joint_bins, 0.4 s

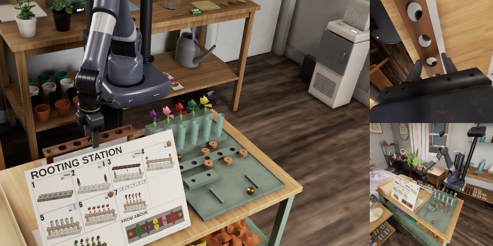R joints 40 40 89 0 51 49, 409 -292 93, 0 0 -100, 100 1 0, 52. Torso joints 477. Base. Camera 1536 -715 1019, -67 47 -58, 53 85 8

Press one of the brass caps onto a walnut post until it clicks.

128 124 127 128 133 128 130 128 128 128 128
